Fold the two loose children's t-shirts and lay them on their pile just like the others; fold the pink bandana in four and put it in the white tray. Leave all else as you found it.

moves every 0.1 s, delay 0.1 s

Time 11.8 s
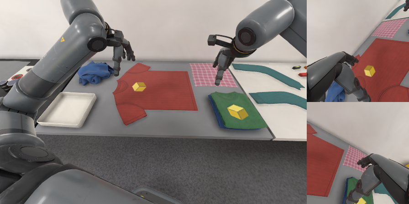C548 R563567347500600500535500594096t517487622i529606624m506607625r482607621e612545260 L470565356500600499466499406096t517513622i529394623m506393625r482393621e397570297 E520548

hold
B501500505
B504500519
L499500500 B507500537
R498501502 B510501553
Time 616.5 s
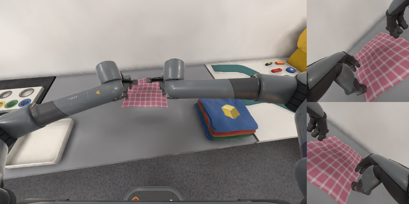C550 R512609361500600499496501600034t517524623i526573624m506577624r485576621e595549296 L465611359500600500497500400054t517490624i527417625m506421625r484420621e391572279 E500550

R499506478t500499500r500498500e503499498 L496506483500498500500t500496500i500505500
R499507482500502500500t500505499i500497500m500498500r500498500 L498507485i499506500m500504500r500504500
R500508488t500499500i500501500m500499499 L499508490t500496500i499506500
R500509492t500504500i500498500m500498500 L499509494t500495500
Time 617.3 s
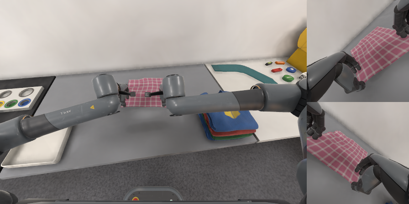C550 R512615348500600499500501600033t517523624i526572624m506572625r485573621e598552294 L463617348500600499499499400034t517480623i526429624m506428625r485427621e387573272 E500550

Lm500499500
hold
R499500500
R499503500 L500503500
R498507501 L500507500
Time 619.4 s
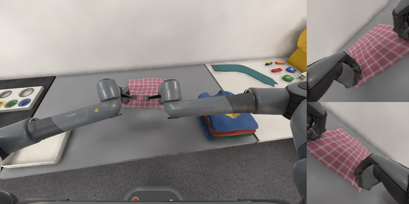C550 R511621349500600500500500600000t519550615i525558621m506561621r486566621e595555295 L463622350500600500500500400000t519451616i525442621m506437622r486434621e389576272 E500550

R500502503t499486507m500501503r500496500 L500503502t499512506i500496503m500500503r500505500
Rt499490506i500502503m500500503r500496500 Lt500501502i500500502m500502502r500505500
R501503503t500499503i500501502m500498502r500496500 L499505502m500503501r500505500
R501504503t500500502i500499501m500497501r500495500 L499506502t500498501i500503501m500504501r500505500
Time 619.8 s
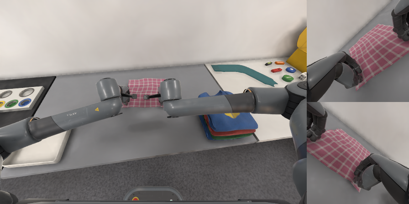C550 R510621351500600500500500600002t517540622i525559623m506559624r486560621e595555296 L463622351500600500500500400005t517462623i525441624m506440624r486441621e389576273 E500550

Rt500502500i500497500m500495500r500495500 Lt500496500i500504500m500505500r500505500
Rt500505500i500495500m500495500r500495500 Lt500495500i500505500m500505500r500505500
Rm500495500r500495500 Lt500494500i499506500m500505500r500505500
Rt500504500i500496500m500495500r500495500 L498506502t500493500i500505500m500505500r500505500
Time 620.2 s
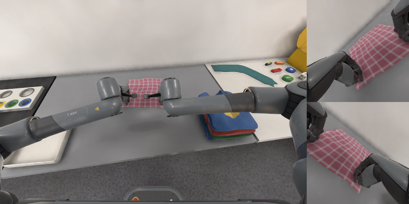C550 R510620351499600500500500600000t517542623i524556624m506554625r487554621e595555296 L463622351500600500500500400000t517462624i524445625m506445625r487447621e389576274 E500550

Ri499494500m500494500r500495500 L498506502t500493499i499506499m500506500r500504500
Lt501492498i500504499m500501499
R501505501t500504499i499493498 Lt502479492i499512495m500505497
Rt502517494i499490496m500495497 Lt505466485i498519492m500508495r500501500
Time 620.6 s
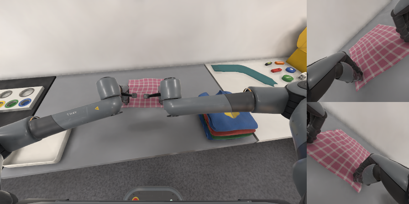C550 R510620351499600500500500600000t517542624i524554626m506550625r487549621e595555296 L463621351500600499500499400000t516460625i524449625m506450625r487451621e389576274 E500550

Rt504530487i499483492m500492495 Lt506460479i498523488m500511494
Rt506539480i498478489m500489493 Li498523489
R501505501
hold
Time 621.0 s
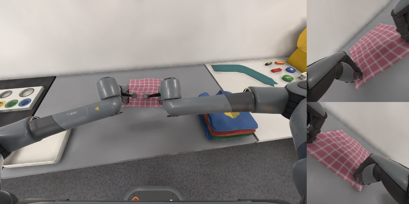C550 R510620351499600500500500600000t516545624i524552625m506548625r487548621e595555296 L463622351500600499500499400000t515455624i524450625m506450624r487452621e389576274 E500550

hold
R501503501 L498504501
R501501501 L499501501
R501497501 L499498501
R501494501 L499494501t507465482i498520490m500510495
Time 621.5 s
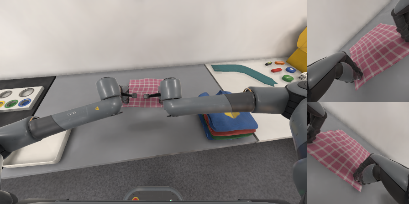C550 R510620351499600500500500600000t516546623i524552625m506548625r487548621e595555296 L463622351500600499500499400000t514455624i524451625m506450624r487453621e389576273 E500550

R500492500 L499491500t507468484i499518491m500509495
R500492499t506534481m500489494 L500492499t507465482i498520490m500510495
R500495500t505527486i499482492m500493495r500502500 L501496499t506472487i499515493m500507496r500498500
R500498500501500500500t503513495i499489496m500497498 L500499500501500500500t504486495i499508497m500505498
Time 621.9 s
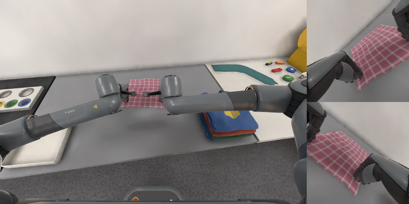C550 R511617351500600499500501600000t516547623i524553625m506548625r487548621e596554295 L463619351500600499500499400000t514455624i524450625m506449625r487453621e389575273 E500550

Rt501494500i500503500m500507501r499508500 L500500499502500500500t502505499i500496499m500496499r499492500
R500501498502500499500t501493501m500503500r500502500 L500500498502500500500t501507500i500497500m500499500r500495500
Rt500492500i500503499m500506500r499506500 L500500498502500500500t501508499i501494500m500494500r499493500
R500500498501500500500t500497500i500500499m500500499r500500501 Lt500503500i500497501m500498501r500499500
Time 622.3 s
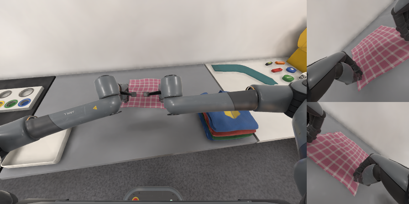C550 R511617351500600501500499600000t517543624i524555625m506553625r487553621e596554295 L463618351500600501500501400000t516459623i524447625m506447624r487447621e388575272 E500550

R500500498501500500500t500495500i500503500m500505500r499506500 L500501499501500500500t500506500i501494500m500493500r499494500
R500500498502500500500t500499500i500501500m500502500r500502500 L500501498502500500500t500502500i500498499m500498500r500498500
R500500497502500500500t500493500i501506500m500507500r499507500 L499500497t501507500i501494499m500493500r499492500
R501500497t500498500i500502500m500501500r500501500 L499500497501500500500t501501500i500498500m500499500r500498500
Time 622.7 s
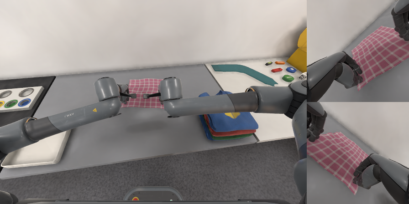C550 R511617350501600503500497600003t517537624i524557625m506556625r487557621e596554295 L463619350500600504500504400006t516465623i525442625m506442625r486442621e388576271 E500550

R501501497501500500500t500494500i501505500m500506500r500505500 L500500498502500500500t501506500i501494500m500494500r499494500
R500501498t500499500i500501500m500501500r500501500 L500501498t500502500i500498500m500498500r500498500
R500500499501500500500t500494500i501506500m500507500r499506500 L500501498t500507500i501493500m500493500r499493500
R500500499501500500500t500490500i501510500m500510500r499510500 L500500499501500500500t500510500i501490500m500490500r499490500
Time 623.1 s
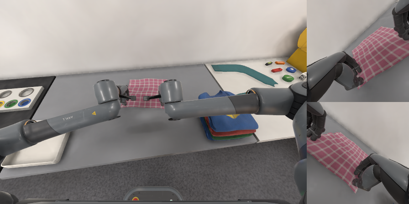C550 R511617349500600505500495600011t517533624i525561625m506560625r486560621e597555294 L463619349500600506500506400014t517469623i525438625m506438625r486437621e387576270 E500550

Rt500488500i501511500m500511500 L500500499
Rr499508500
hold
hold
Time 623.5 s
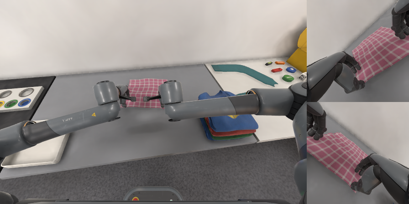C550 R511617349501600506500494600034t517522624i526572625m506572625r485571621e597555294 L463619349500600507500507400034t517478623i526427624m506427625r485427621e387576270 E500550

hold
R500502498 L500503500
R500506497501500500500 L500506500
R499508496 L501508499
